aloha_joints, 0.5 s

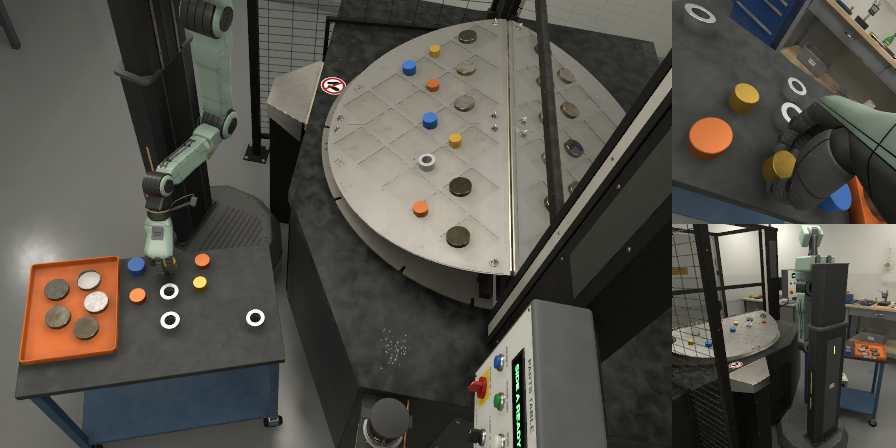R joints 90 -6 110 15 -70 -25, 145 -437 745, 0 0 -100, 40 -92 0, 31, tips 19 28 149, 31 78 150, 7 79 150, -13 48 73. Torso joints 624. Base. Camera 842 -1142 2292, -15 56 -81, 92 39 9
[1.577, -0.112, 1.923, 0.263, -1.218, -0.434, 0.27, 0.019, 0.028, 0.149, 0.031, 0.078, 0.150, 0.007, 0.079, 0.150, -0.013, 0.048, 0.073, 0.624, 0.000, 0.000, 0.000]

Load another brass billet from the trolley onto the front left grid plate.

[1.530, -0.076, 2.094, 0.255, -1.413, -0.377, 0.14, 0.023, 0.064, 0.136, 0.028, 0.060, 0.144, 0.008, 0.062, 0.143, -0.013, 0.050, 0.068, 0.624, 0.000, 0.000, 0.000]
